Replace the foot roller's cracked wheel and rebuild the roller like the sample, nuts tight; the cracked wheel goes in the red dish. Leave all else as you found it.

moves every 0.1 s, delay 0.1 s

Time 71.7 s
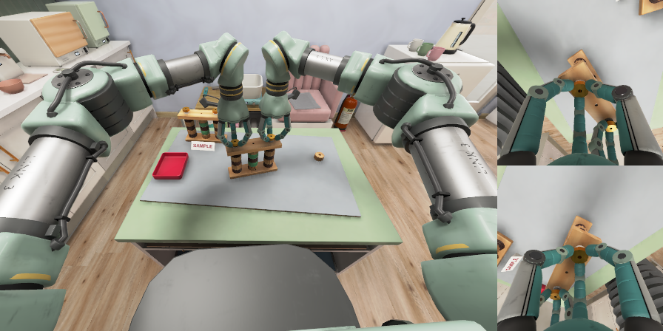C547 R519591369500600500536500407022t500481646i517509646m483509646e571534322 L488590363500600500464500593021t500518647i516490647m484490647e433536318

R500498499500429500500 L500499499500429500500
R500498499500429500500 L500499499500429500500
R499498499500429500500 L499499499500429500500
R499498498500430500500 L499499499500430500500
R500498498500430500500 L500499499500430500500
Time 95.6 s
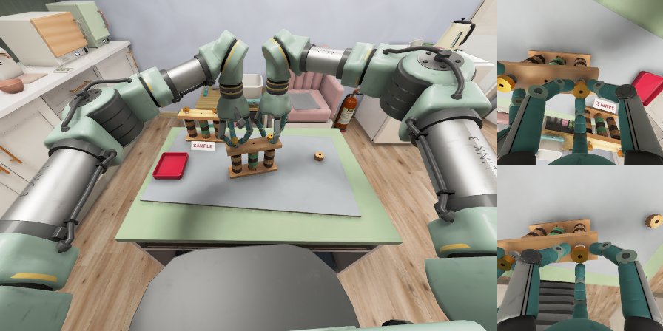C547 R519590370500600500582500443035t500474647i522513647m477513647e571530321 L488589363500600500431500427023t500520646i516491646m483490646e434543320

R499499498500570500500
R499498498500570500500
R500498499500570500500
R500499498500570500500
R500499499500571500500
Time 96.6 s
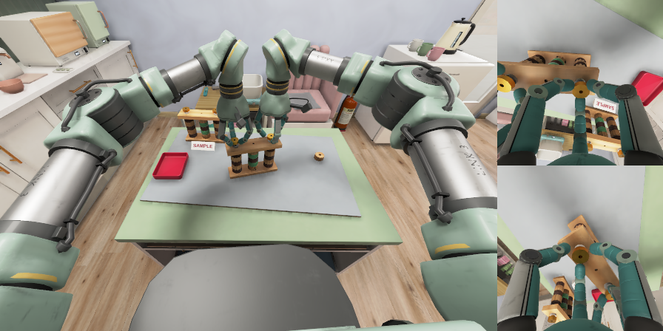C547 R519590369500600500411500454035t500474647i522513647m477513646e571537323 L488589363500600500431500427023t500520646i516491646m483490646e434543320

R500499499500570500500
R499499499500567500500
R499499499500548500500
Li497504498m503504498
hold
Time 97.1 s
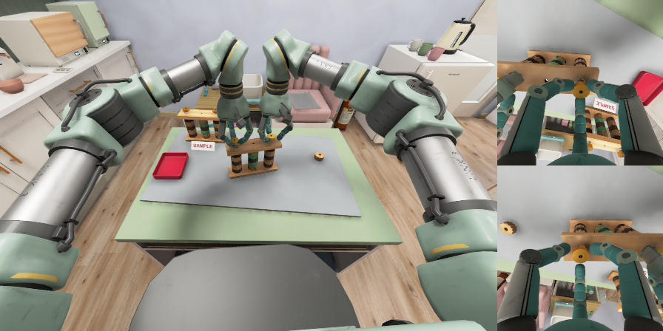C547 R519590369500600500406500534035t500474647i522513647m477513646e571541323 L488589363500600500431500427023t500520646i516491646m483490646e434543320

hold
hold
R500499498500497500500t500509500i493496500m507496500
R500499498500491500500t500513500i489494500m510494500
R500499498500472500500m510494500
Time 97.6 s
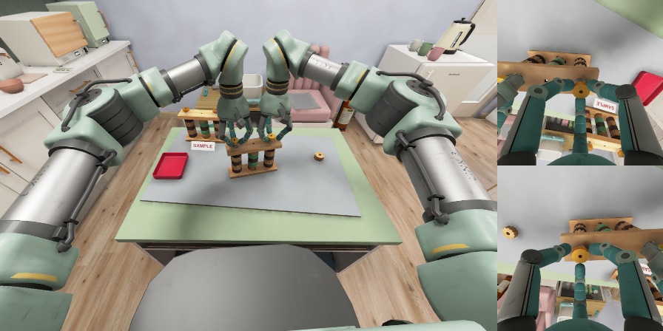C547 R519590369500600500404500530023t500481648i517510648m482510647e571541323 L488589363500600500431500427023t500520646i517491646m483491645e434543320

R500498499500452500500t500501499i498499499m502499500
R499499499500437500500t500505497i495496497m505498497
R499499499501431500500t500508495i491494494m509495494
R499499498501430500500t500511495i488492493m512494493
R500498498501430500500
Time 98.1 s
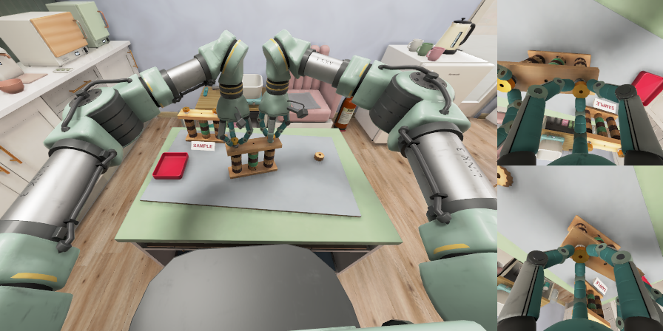C547 R519590369500600500418500443022t500482647i517509647m483510646e571537323 L488589363500600500431500427023t500520646i517491646m483491645e434543320

R500498498500430499500m510494495
R500498498500430499500i488493494
R499498498500429499500
R500498498500429500500
R500498499500429500500
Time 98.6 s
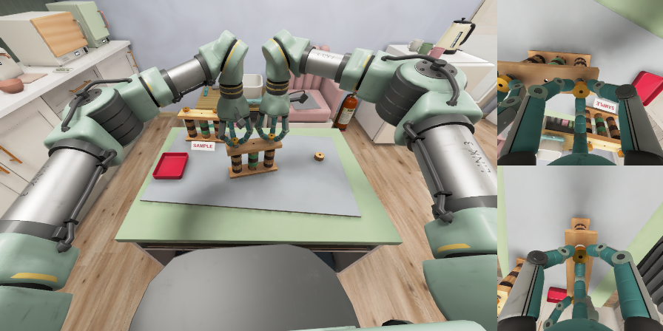C547 R519590369500600500496500400022t500482647i517509647m483509646e571532322 L489589363500600500431500427023t500520646i517491646m483491645e434543320

R500498499500430500500e496498500
R500499498500430500500
R500499498500430500500
R500498498500430500500
R500498499500430500500
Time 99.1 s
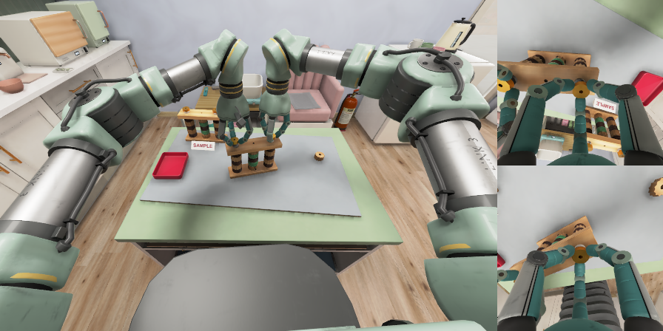C547 R519589369500600500584500445022t500482647i517510647m483509646e571530321 L488588363500600500431500427023t500520646i517491646m483491645e434543320

R500498499500429500500
R500499499500429500500
R500498499500429500500
R500498499500432500500m511496496
R500498499500444500500 Lt500494497i497503499
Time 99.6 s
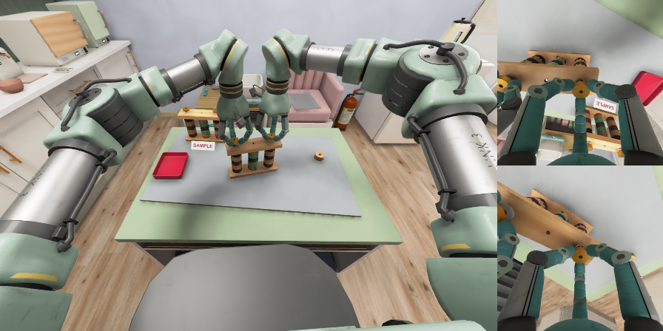C547 R519589369500600500590500543022t500482647i517510647m483509646e570527321 L488588363500600500431500427023t500520646i517491646m483491645e434543320

R500497499501460500500
R500497499501478500500
hold
hold
hold
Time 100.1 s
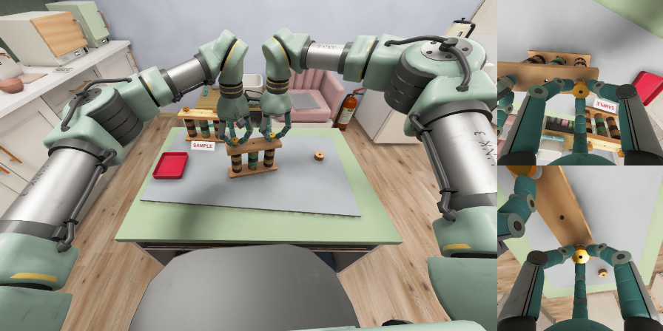C547 R519589370500600500569500573022t500482647i517510647m483510647e570526321 L488588363500600500431500427023t500520645i517491646m483491645e434543320

R500499498500503500500t500507497i491494496m508496496
R500499498500507500500t500502499i497498499m503499499
R500499498500513500500t500499500i501500500m499500500
R500500499500522500500t500498500i502501500m498501500
R500499499500538500500t500497500i503502500m497502500
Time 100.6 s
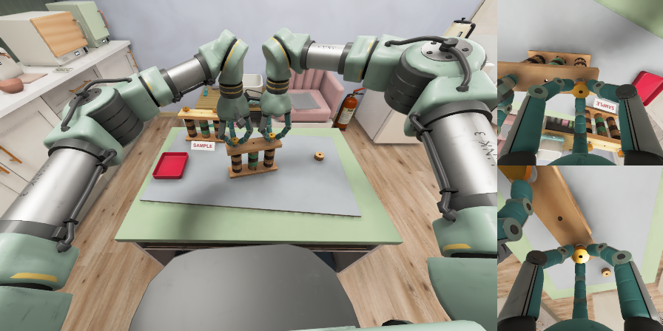C547 R519589369500600500580500559026t500480647i519510647m481511647e570526321 L488588363500600500431500427023t500520645i517491646m483491645e434543320

R500499499500554500500t500496500i503502500m496502500
R500498498500565500500t500494500i504502500m496503500
R500499498500569500500m498501500
R500499498500570500500i502501499e499511503
R500499498500570500500t500500499 Li496504498
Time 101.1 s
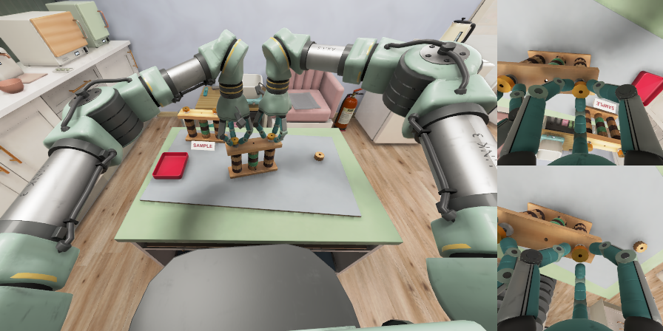C547 R519589369500600500598500480036t500474647i522513647m478513647e570528321 L488588363500600500431500427023t500520645i517491646m483491645e434543320

R499499499500570500500
R499499499500571500500
R499499499500571500500
R500499498501571500500
R500498498501570500500
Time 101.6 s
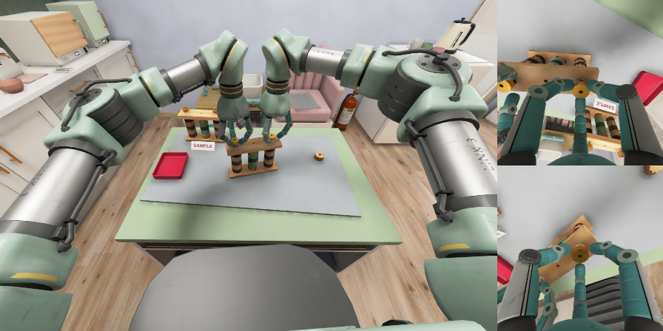C547 R519589369500600500524500403035t500475646i523513646m478513647e571531322 L488589363500600500431500427023t500520645i517491646m483491645e434543320

R500499498500570500500
R499499498500570500500
R500499499500570500500
R499498498500570500500e497514503
R500498499500570500500
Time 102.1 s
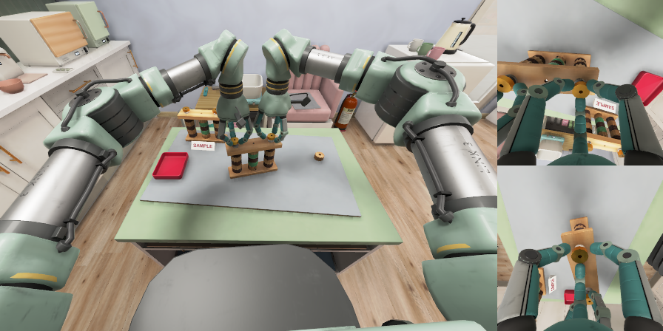C547 R519589369500600500430500429035t500475646i523513646m478513647e571534322 L488589363500600500431500427023t500520645i517491646m483491645e434543320

R500499498500571500500
R500499499500571500500
R499499498500571500500
R499499498500567500500
R499499498500547500500
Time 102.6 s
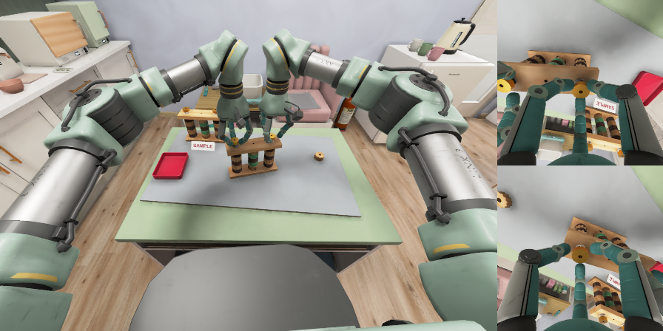C547 R519590369500600500403500522035t500475646i523513646m478513647e571540323 L488589363500600500431500427023t500520645i517491646m483491645e434543320

R500499499500525500500
hold
hold
hold
R499499498501497500500t500503500i497498500m504498500
R499499498501491500500t500511500i490495500m511494500
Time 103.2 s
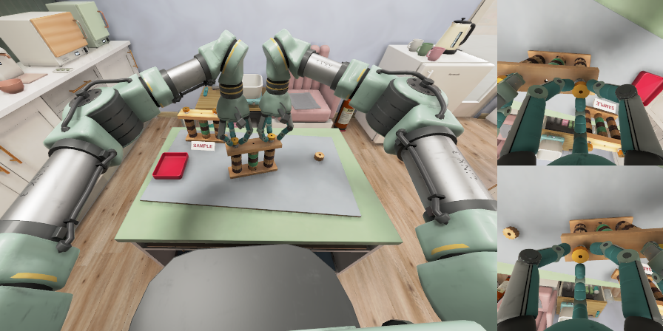C547 R519590369500600500406500535034t500475646i523513646m478512647e571541323 L488589363500600500431500427023t500520645i517491646m483491645e434543320

R500499498500472500500i490495500
R500498498500452500500t500503500i497499500m502499499
R500498498500437500500t500501498i497498497m505497496
R499499498500431500500t500504496i494494494m511495493
R500498499500430500500
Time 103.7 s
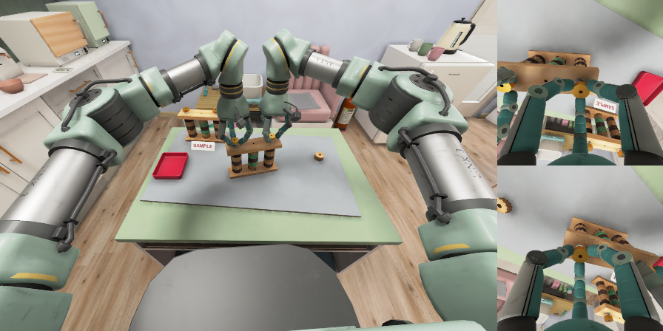C547 R519590369500600500402500481024t500480646i517511646m483509647e572537323 L488589363500600500431500427023t500520645i517491646m483491645e434543320

R500498499500429500500t500505498i496496498m509498497
R500498498500429500500t500503499m508501498
R500498498501429500500t500503499i496491498m508503498
R500499499501429500500t500504498i495488496m510504497
R500499499500429500500t500505498i498489497m507501497 L500499498
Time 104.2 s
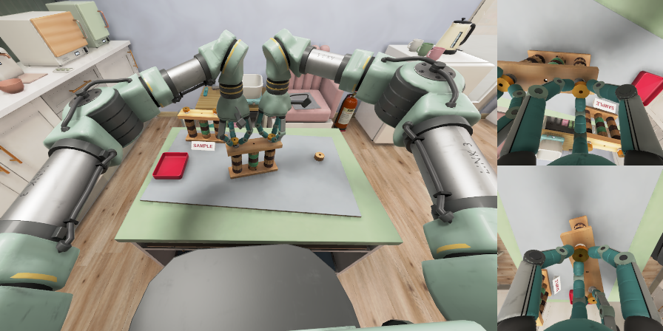C547 R519590369500600500466500406023t500480646i517511646m484508646e572533322 L489589363500600500431500427023t500520645i517491646m483491645e434543320

R501499499500430499500i496493497m508501497e495496500 Lt500495498i496505497m503503499
R501498499500430499500t500505498i495493496m508498496
R500498499500430500500t500504499i496495498m506497498
R500498498500429500500i496498498
R500498499500429500500m507500498
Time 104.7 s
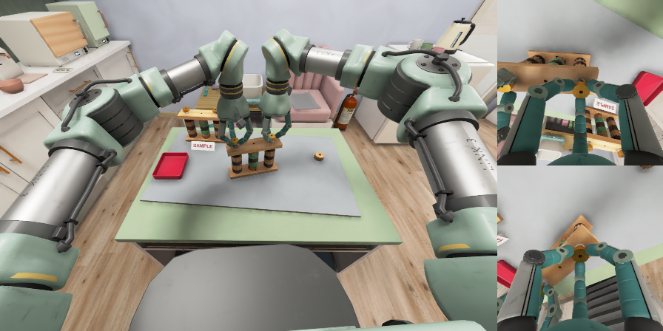C547 R519590369500600499563499422023t500481646i518510646m483508646e571530321 L489589363500600500431500427023t500520646i516491646m483491646e434543320

R500499498500429500500t500504498i496494498
R499499498500429500500
R500499498500429500500
R500499499500429500500
R499499499500432500500
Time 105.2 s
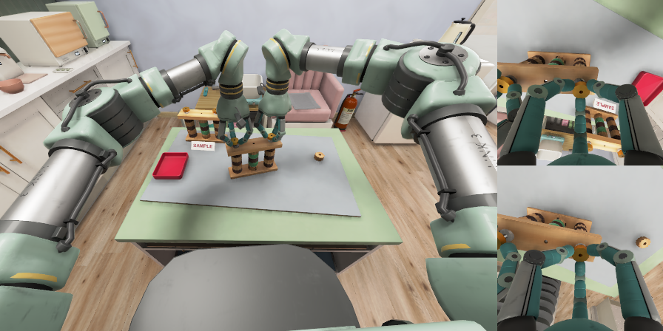C547 R519589369500600500599500514023t500480646i518510646m485510646e570527321 L488589363500600500431500427023t500520646i516491645m483491646e434543320

R499498498500444500500
R500497499500459500500
R499497499500477500500
Rt500504498i494492496m508500497
R499498498t500506498i493492496m507497497
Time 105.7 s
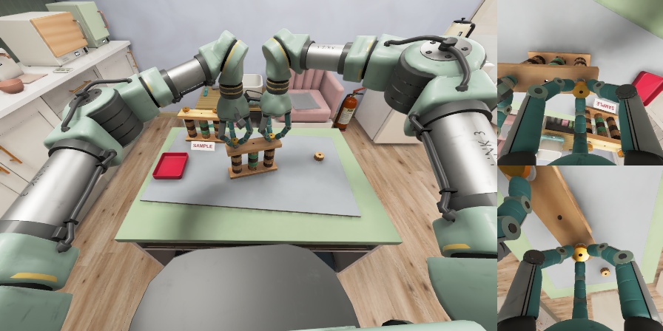C547 R519589370500600500570500572023t500480645i518510646m485510646e569525320 L488589363500600500431500427023t500520646i516491645m483491646e434543320

Ri492491495m508495496
Li497504499
Rt500505498i495494497m506496497
R499498498500503500500t500502499i498498499m502499499
R499498498500506500500t500499500i501501500m499501500
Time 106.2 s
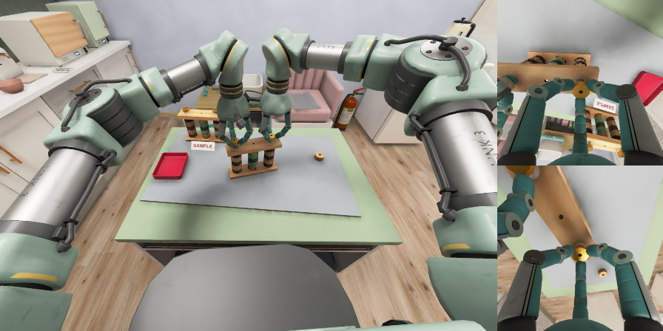C547 R519589370500600500569500572022t500480646i517510646m485510646e570525320 L488589363500600500431500427023t500520646i517491646m483491646e434543320

R499499498500513500500t500498500i502501500m498502500
R499499498500521500500t500496500i503501500m497502500
R499500498500538500500i503501500
R500499499500554500500t500498500e498510503
R500499499501565500500m497501500
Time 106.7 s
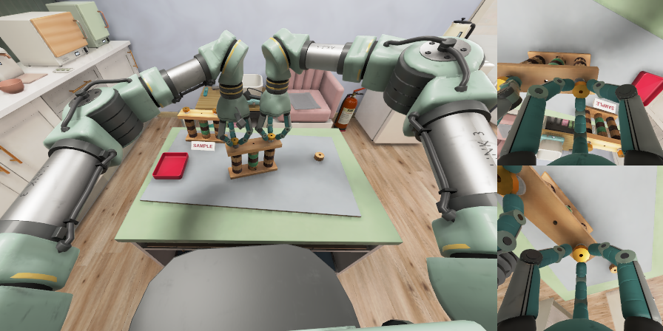C547 R518589369500600499592500540030t500476646i521512646m482513646e570526321 L488589363500600500431500427023t500520646i517491646m483491646e434543320

R501499499501569500500t500499500i501501500m496500500
R500499499501570500500
R500499499500570500500t500498501
R500499499500570500500m499500501
R500499498500570500500 Li496503498m504504498
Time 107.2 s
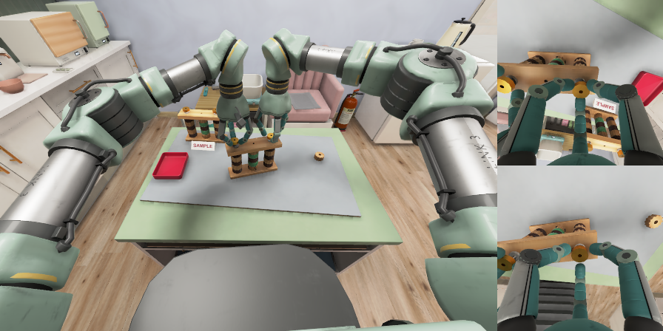C547 R519589370500600500582500443034t500475646i522513646m478513646e570529321 L488589363500600500431500427023t500520646i517491646m483491646e434543320

R500499498500570500500i501500500
R500499498500570500500
R499498499500570500500
R499498499501570500500
R499498498501570500500e498513503
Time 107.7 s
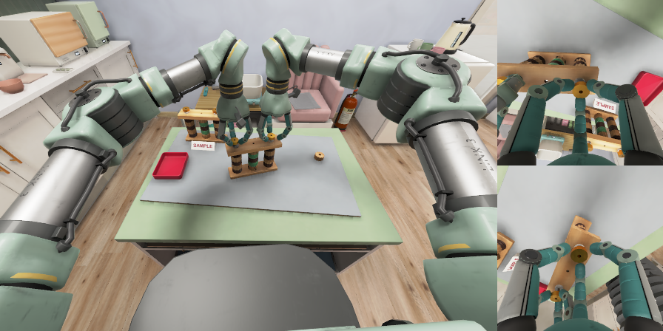C547 R519589370500600500495500400035t500474647i522513646m478513647e571532322 L488589363500600500431500427023t500520646i517491646m483491646e434543320

R500499498500570500500
R500499498500570500500
R500499499500570500500
R499499498500570500500
R499499498500570500500
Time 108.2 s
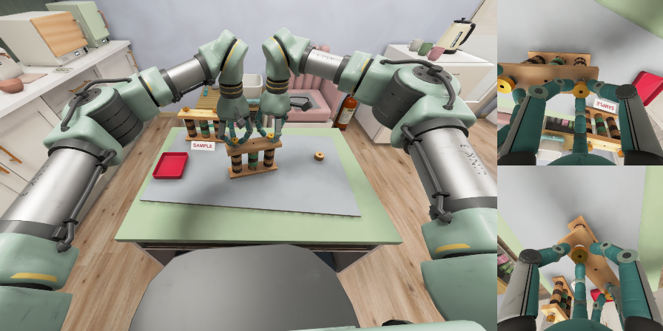C547 R519589370500600500412500452035t500474647i523513646m478513647e571536323 L488588363500600500431500427023t500520646i517491646m483491646e434543320

R500499498500570500500
R500499499500567500500
R500499499501548500500
hold
hold
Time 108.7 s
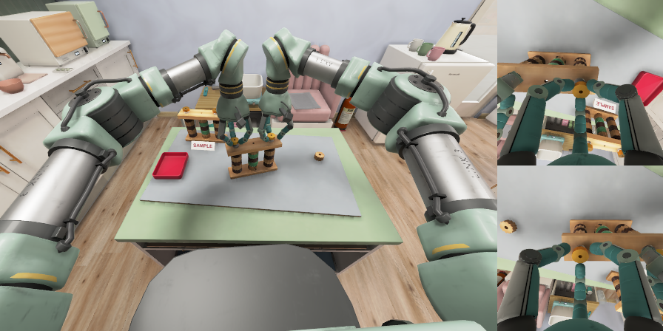C547 R519589370500600500406500533035t500474647i523513646m478513647e571539323 L488588363500600500431500427023t500520646i517491646m483491646e434543320

R500498498500501500500
hold
Rt500504500i497498500m504497500
R500499499500497500500t500512500i490495500m511494500
R499499499500491500500t500512500i490495500
R499499499500472500500t500506500i491495500m503498499
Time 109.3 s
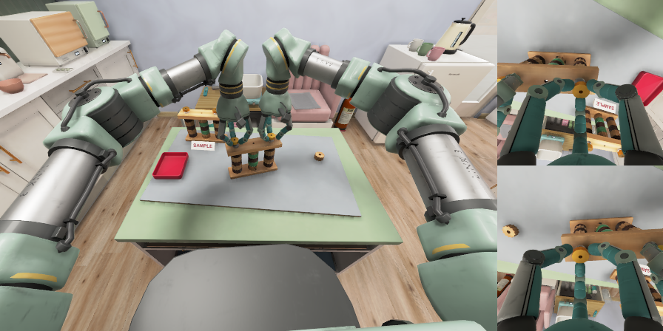C547 R519589370500600500404500528023t500482648i517510648m483510649e571539323 L488588363500600500431500427023t500520646i517491646m483491646e434543320

R499499498500452500500t500502498i498499498m505497497
R499499498500436500500t500506497i495496496m510496495
R500499498500431500500t500509495i492492494m516496493
R500498498500430500500t500508497i494492496m513497495
R500498498500430500500i495494497
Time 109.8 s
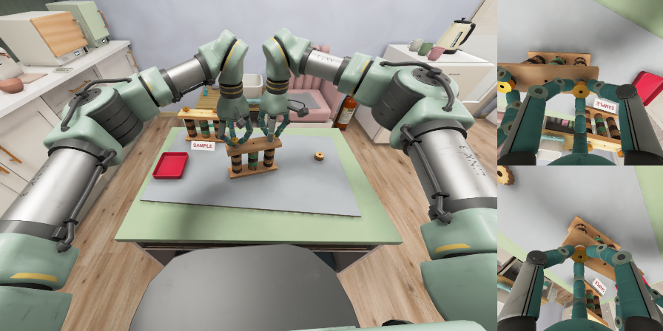C547 R519589370500600500419500442021t500482647i516511646m482506647e571535322 L488588363500600500431500427023t500520646i517491646m483491646e434543320

R499498498500429500500t500508497i493493496m514499495
R499498498500429500500t500506497i494490496m513502496
R500499498500429500500t500507496i495485495m514505495e496495500
R500499499501429499500t500508496i495481494m514506495
R502499499501429500500t500511495m510501496
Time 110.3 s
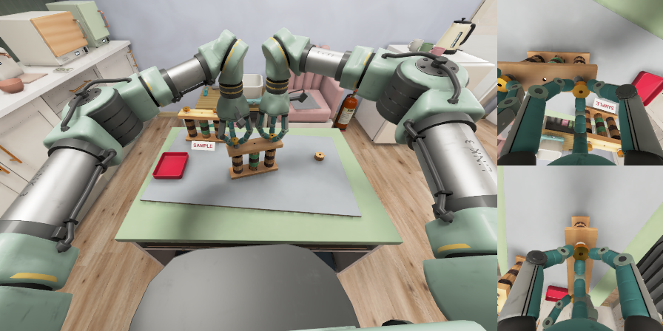C547 R519589370500600500508500400020t500479647i513515646m491510644e571532322 L489589363500600500431500427023t500520646i516491646m483491646e434543320

R501498499500429500500t500512495m505499498
R500499498500429500500m502496500
R499499499500429499500m504497499
R500499499500429500500
R500499499500429500500m501498499
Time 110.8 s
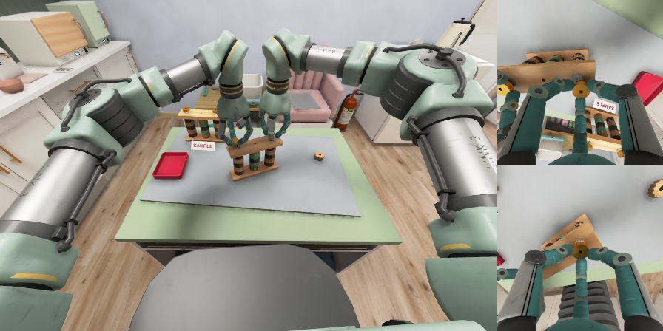C547 R519589370500600500585500447017t500480647i512513645m492508645e570528321 L488589363500600500431500427023t500520646i516491646m483491646e434543320

R500499499500429500500t500510496i495491497m503495497
R500499499500429500500m502496498
R499499499500429500500t500504499i495497498m504496498 Li496504498
R499498499500432500500i497497498m504498498
R498498499500445500500t500503499i498496499m504498498
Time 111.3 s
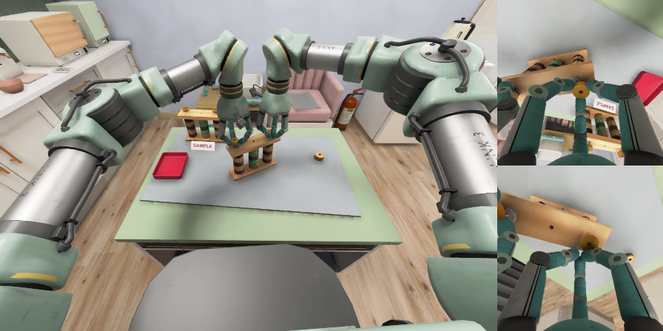C547 R519589370500600500585500553001t500491643i505506641m493503643e570526321 L488589363500600500431500427023t500520646i516491646m483491646e434543320

R498498499500466500500m505498498
R498499499500485500500
Rt500494503i509503505m495504504
Rt500495503i507502504m496504503
R500499499t500498501i505501503m499502501
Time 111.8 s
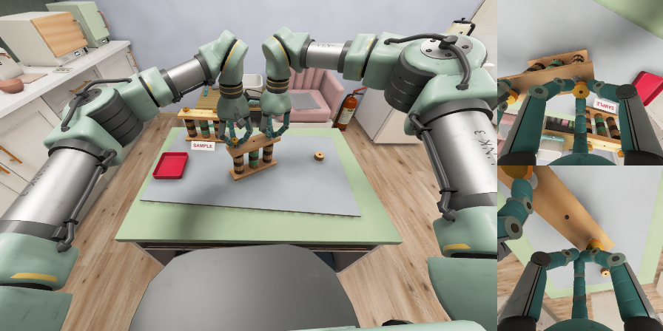C547 R519589370500600500572500569006t500487646i506505642m490505646e569525321 L488589363500600500431500427023t500520646i516491646m483491646e434543320

R500499499i504501503m502500499
Rt500502499
hold
Ri504501502
hold
R499494499500501500500t500498500i506502502m499501500 L498493498500503500500t500496499
R499488499500503500500t500491501i512506503m492505501 L495486496500508500500
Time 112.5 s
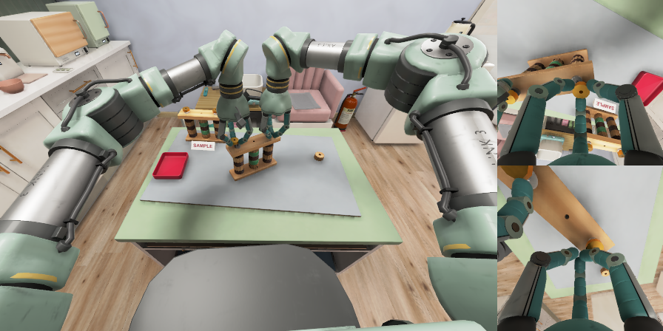C547 R519588370500600500572500569003t500488645i506504643m491505645e569525320 L488589363500600500431500427023t500520646i516491646m483491646e434543320

R499485500500508500500t500485502i517509504m486508502 L486481491500514500500
R499489500500515500500t500486502i515508503m486508502 L476482484500519500500
R499495501500521500500t500491501 L465487477500521500500
R498499502500523500500 L457493473500521500500
R499500503500524500500 L456499473500521500500m505503498
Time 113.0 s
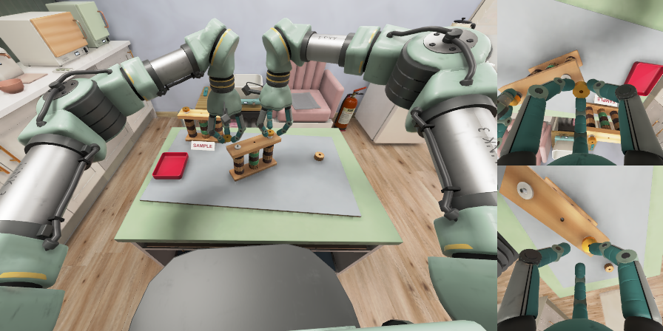C547 R518585370500600500584500555038t500473647i523513647m477513647e568523320 L480583358500600500417500445023t500521646i517492646m483491646e421539317

R499499503500524500500 L459505475500522500500t499494498i494504497m506504497
R500499502501524500500 L467513478500523500500
R500499502501524500500 L473521482500523500500t499495498i496503498m505503498
R500499503501523500500 L480529486500522500500
R500499503500523500500 L486536490499522500500
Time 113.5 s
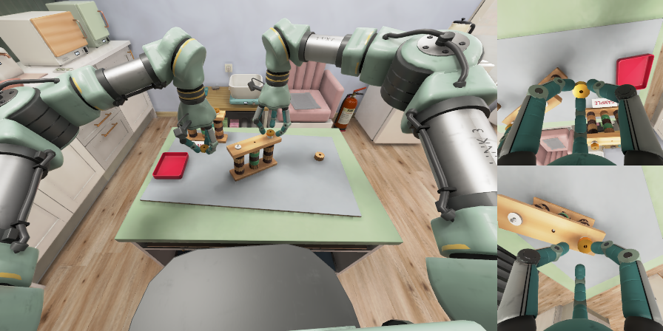C547 R518585372500600500598500519040t500472647i524514647m476514647e567524321 L464589348500600501403501478023t500520646i517492646m483491646e405542311

R499500503500523500500 L491543493499522500500
R499500502500524500500 L496548496500523500500
R500500502500524500500 L499551498500523500500
R500499502500524500500 L500552499500523500500
R500499502500524500500 L500550499500521500500
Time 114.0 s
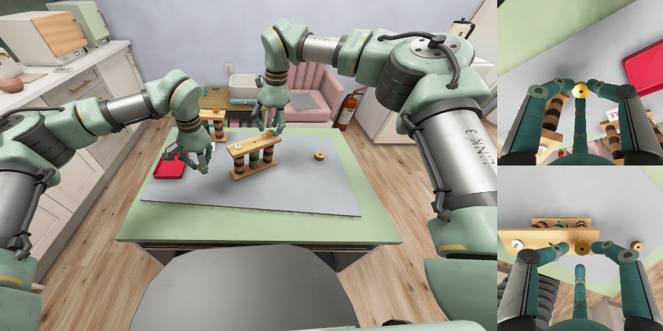C547 R518585374500600500599500488040t500472647i524514647m476514647e565525321 L462607347500600500400501508023t500520646i517492646m483491646e402554310

R500499503500524500500 L500546499501519500500
R500499502500523500500 L501537499501514500500
R500499502500523500500 L501527499
R500499501501518500500 L501515499500503500500
hold
